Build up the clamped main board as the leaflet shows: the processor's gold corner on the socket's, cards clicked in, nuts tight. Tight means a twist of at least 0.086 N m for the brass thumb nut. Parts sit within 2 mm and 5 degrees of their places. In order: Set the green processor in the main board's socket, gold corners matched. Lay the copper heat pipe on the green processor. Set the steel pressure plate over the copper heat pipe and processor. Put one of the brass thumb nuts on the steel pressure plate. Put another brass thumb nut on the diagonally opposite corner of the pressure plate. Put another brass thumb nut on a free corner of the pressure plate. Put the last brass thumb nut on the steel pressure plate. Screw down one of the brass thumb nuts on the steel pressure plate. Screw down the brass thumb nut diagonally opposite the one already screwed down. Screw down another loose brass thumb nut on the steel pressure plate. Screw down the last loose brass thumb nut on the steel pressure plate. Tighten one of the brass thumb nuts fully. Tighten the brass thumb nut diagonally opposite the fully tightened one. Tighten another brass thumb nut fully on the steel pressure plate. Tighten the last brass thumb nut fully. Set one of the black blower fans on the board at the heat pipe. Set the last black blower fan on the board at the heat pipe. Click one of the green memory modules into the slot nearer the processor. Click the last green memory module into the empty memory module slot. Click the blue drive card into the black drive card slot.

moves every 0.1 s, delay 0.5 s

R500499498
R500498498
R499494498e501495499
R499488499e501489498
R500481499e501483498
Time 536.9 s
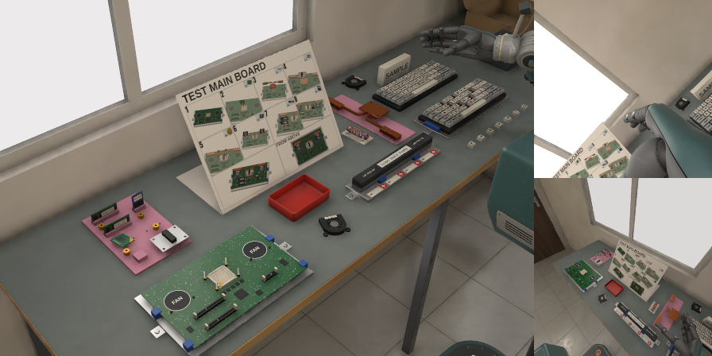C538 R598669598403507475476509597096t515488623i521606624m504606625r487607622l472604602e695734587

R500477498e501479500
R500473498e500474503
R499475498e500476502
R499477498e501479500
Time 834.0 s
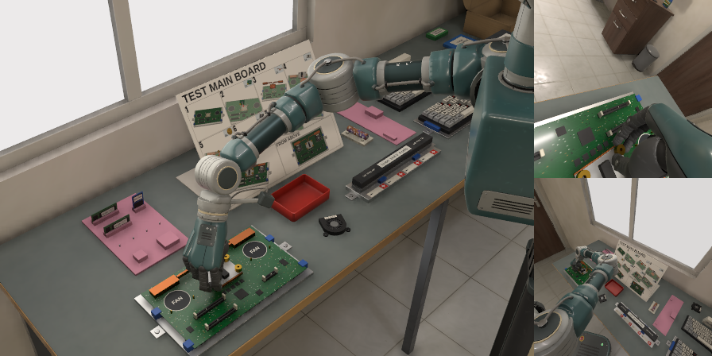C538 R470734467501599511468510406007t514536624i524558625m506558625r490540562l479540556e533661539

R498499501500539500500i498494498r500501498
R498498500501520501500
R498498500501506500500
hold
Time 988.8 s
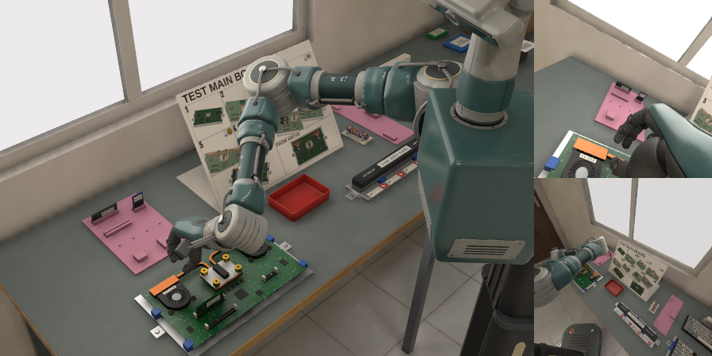C538 R451723471470595503441479578018t515531624i524563625m507564625r490540566l479539559e501655525

R459500542505501493500e496492496
R459500541505501490500e493493491
R460501539505501488500e487497483
R462502537504500488500
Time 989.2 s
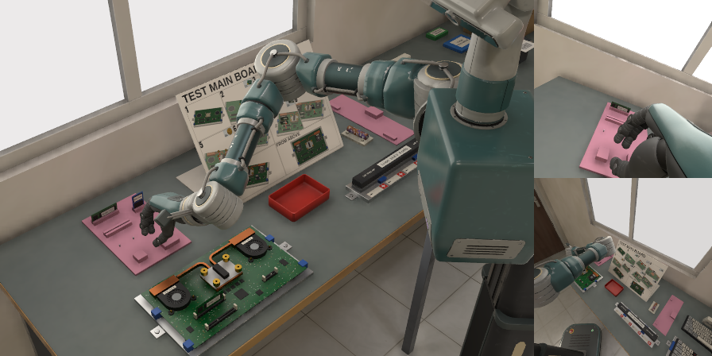C538 R434722489459591503443472577018t515531624i524563625m507564625r490540566l479539559e506652535

R466503533503500489500
R474503525502501491500
R484502516502501494500
R492501507501500496500
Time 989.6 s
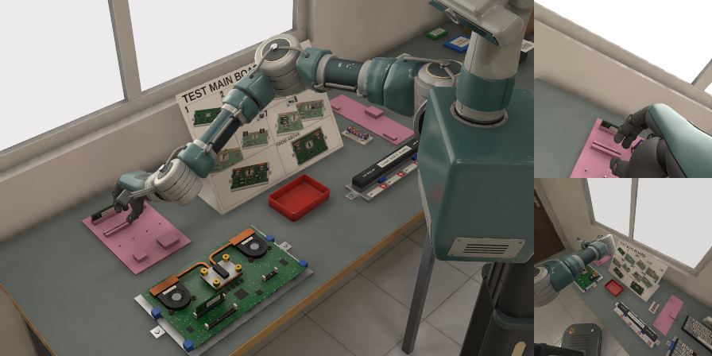C538 R417722508468594509441472576018t515531624i524563625m507564625r490540566l479539559e506650534

hold
R501500499
hold
hold
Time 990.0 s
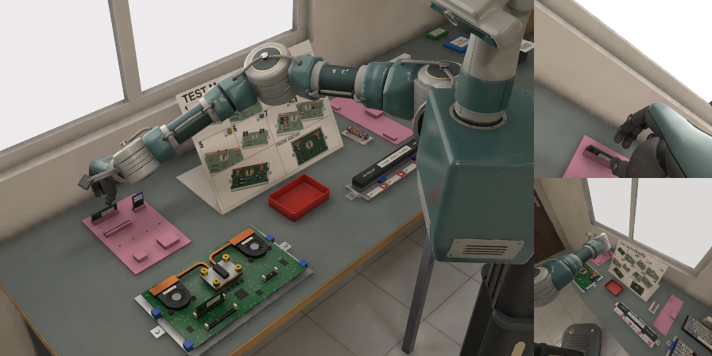C538 R402723523483598514438478575018t515531624i524563625m507564625r490540566l479539559e500651525

R501504499500501500500
R501510498
R501518498499501499500
R502522499
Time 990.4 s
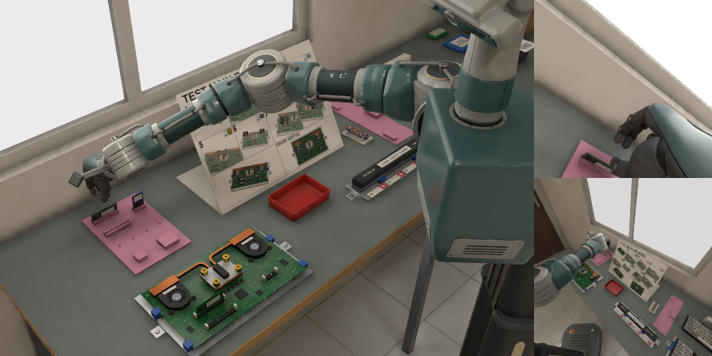C538 R400724525487598515437480575018t515531624i524563625m507564625r490540566l479539559e499652522

R502521499
R501515499
R501509498
R502505499
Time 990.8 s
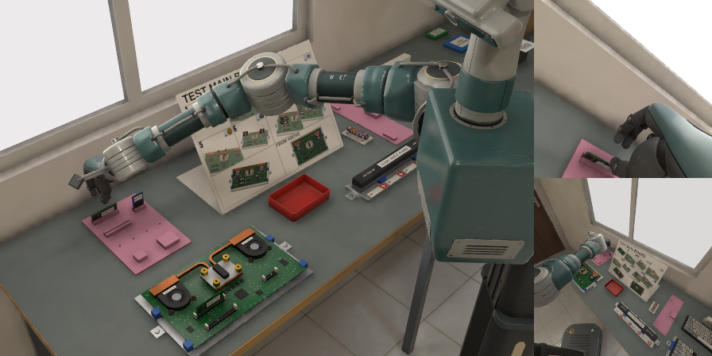C538 R400726525487598515438480576018t515531624i524563625m507564625r490540566l479539559e499654521

R502502499
hold
hold
hold
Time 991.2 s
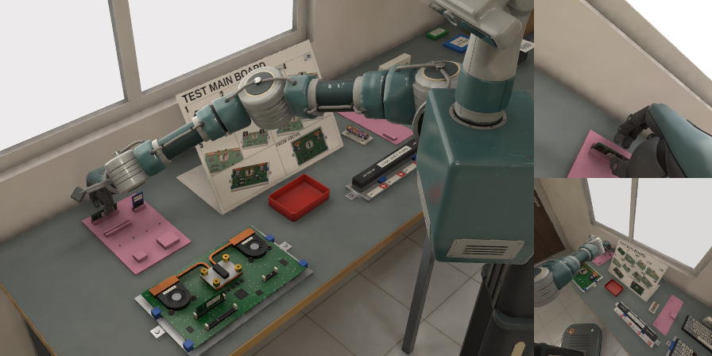C538 R400734525488598514438482576018t515531624i524563625m507564625r490540566l479539559e498659517

hold
hold
R502498499
hold
R502498499
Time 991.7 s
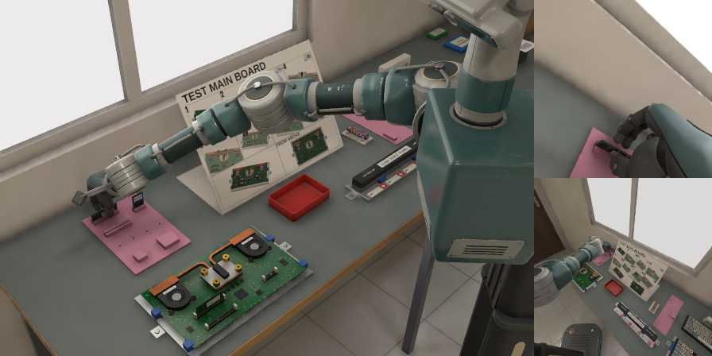C538 R400736525488598514438482576018t515531624i524563625m507564625r490540566l479539559e498660516

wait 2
Rt500503500i500498500m500498500
Rt500505500i500496500m500496500
Ri500496500m500496500
Rt500504500i500495500m500495500
Rt500504500i500495500m500495500
Rt500504500i500495500m500495500
Rt500504500i500495500m500495500
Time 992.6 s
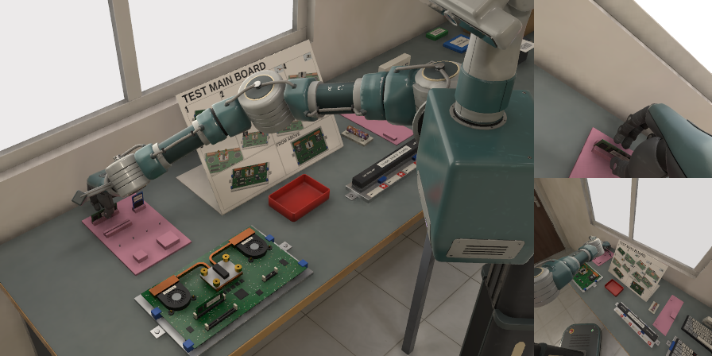C538 R400736524488598514438481576016t515532624i524562625m507563625r490540566l479539559e498660516

Rt500504500i500495500m500495500
Rt501507498i499497499m499497499
Rt503525488i497489494m498489493r500500498l500500498
Rt506539476i495482490m498482488r500500497
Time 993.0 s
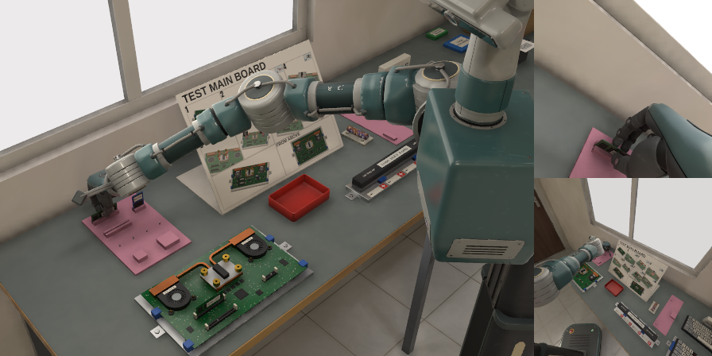C538 R400736525488598514438482576004t515537624i524556625m507556625r490540566l479539559e498660516

Rt507542472i495479488m498479486l501500497
Rt507541473m499478486r500500497
Rt507540474i494479489r500500497l501501498
Ri494478488l500500498
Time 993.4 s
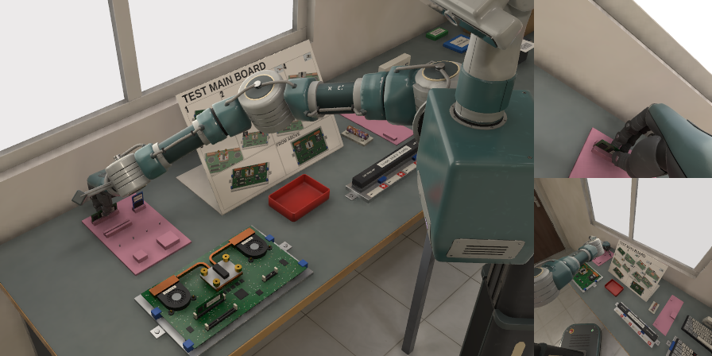C538 R400736525488598514438481576000t515540625i523553626m506554626r490540566l479539559e498660516

Rr500500497l500500498
hold
R502498499r500501497l500501498
R501495499
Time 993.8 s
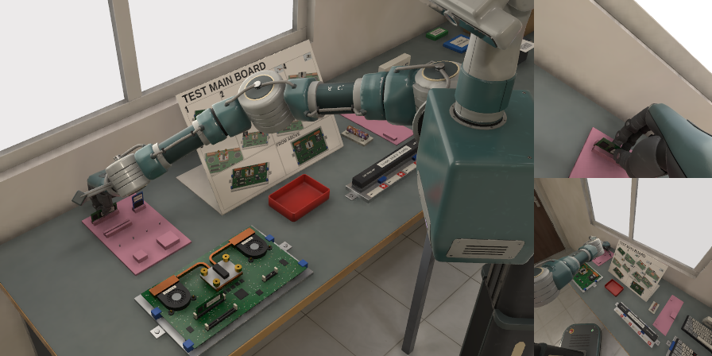C538 R400736525488598514438482576000t515542623i524552625m506553625r490540562l479540556e498660516

R501492499
R502486499r500501498l500501498e497491502
R503481498
R504476493500500502500
R508476484499500504500r499501499
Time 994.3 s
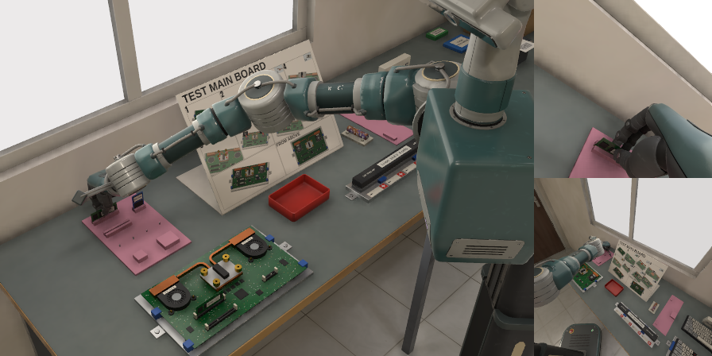C538 R400735525488598514438481576000t515542623i524552625m506553625r490541558l479540553e498660517

R516476471498499508500
R524479460497499512500
R533483454496499514500e511489521
R538486453496499515500e509493516
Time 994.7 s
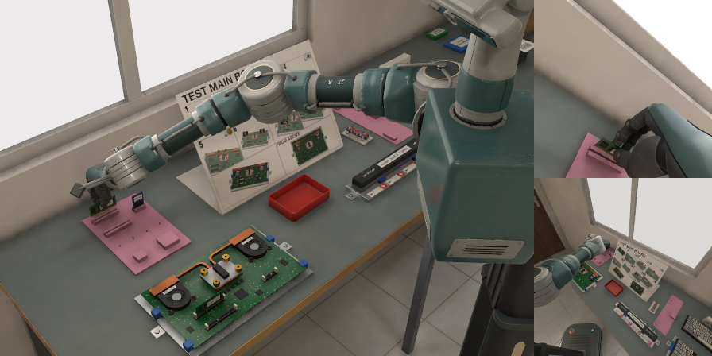C538 R400730524487598514438481576000t515542623i524552625m506553625r490542556l478542551e498656519

R542490453495498513500e508498513
R544493453495498509500e505503507
R545494455496499505500e502504502
R545496456496499501500e498504496
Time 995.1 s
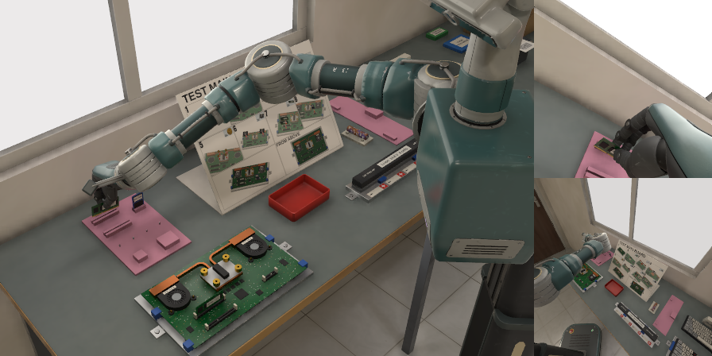C538 R407721512474596510440476576000t515542623i524552625m506553625r490542556l478542551e501650528

R545499456496499498500e495506491
R546501456497499496500e493508487
R546503457499499493500e490508482
R546504458500499490500e488507477
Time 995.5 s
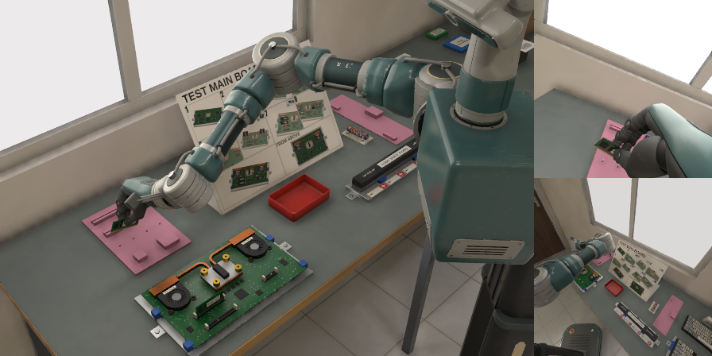C538 R424717492459591503442471576000t515542623i524552625m506553625r490542556l478542551e505648533

R545507457501500486500
R544509458503500484500
R541512461504500483500
R536513465504500485500e489511465
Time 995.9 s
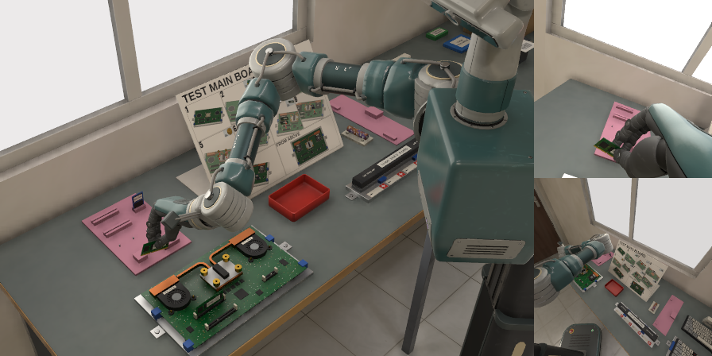C538 R443717474460592498441476577000t515542623i524552625m506553625r490542556l478542551e503650530

R527514472503500488500e491506468
R519515480503500492500e493502474
R511513489502500495500e496501484
R505509495e498501492
